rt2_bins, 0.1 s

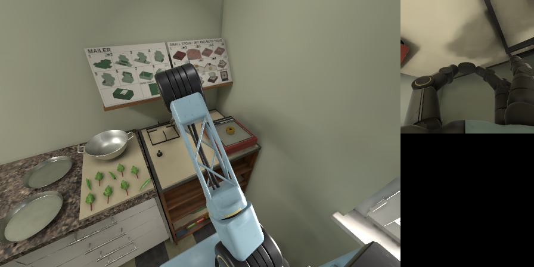R 921 -157 85, 42 -35 -84, 66 75 2, 36, tips 0 -32 176, 30 99 174, 0 27 178, -30 94 176. Camera 17 165 724, 70 -35 -63, -45 -89 0

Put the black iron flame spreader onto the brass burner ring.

0 118 119 138 128 128 128 220 128 129 128 128 126 129 128 127 128 128 128 128
